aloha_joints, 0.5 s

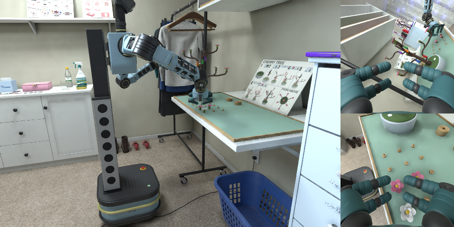R joints 77 89 -106 101 136 -44 5, 433 -331 875, 29 64 -71, 91 -41 0, 21, tips 19 -18 109, 19 19 109, -19 18 109, -19 -19 109. L joints -9 17 24 121 115 -74 -39, 422 200 1092, 42 -89 18, -32 -33 -89, 20, tips 19 18 109, 19 -18 109, -19 -19 109, -19 19 109. Torso joints 705. Base. Camera -69 -1425 1168, 27 92 -29, 96 -29 -3
[-0.158, 0.302, 0.425, 2.114, 2.010, -1.284, -0.674, 0.18, 0.019, 0.018, 0.109, 0.019, -0.018, 0.109, -0.019, -0.019, 0.109, -0.019, 0.019, 0.109, 1.349, 1.545, -1.849, 1.765, 2.375, -0.762, 0.088, 0.19, 0.019, -0.018, 0.109, 0.019, 0.019, 0.109, -0.019, 0.018, 0.109, -0.019, -0.019, 0.109, 0.705, 0.000, 0.000, 0.000]

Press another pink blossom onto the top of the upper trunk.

[-0.156, 0.301, 0.420, 2.110, 2.008, -1.284, -0.677, 0.18, 0.019, 0.019, 0.109, 0.019, -0.018, 0.109, -0.019, -0.019, 0.109, -0.019, 0.019, 0.110, 1.322, 1.513, -1.862, 1.733, 2.422, -0.737, 0.035, 0.19, 0.019, -0.018, 0.109, 0.019, 0.019, 0.109, -0.019, 0.018, 0.109, -0.019, -0.019, 0.109, 0.705, 0.000, 0.000, 0.000]
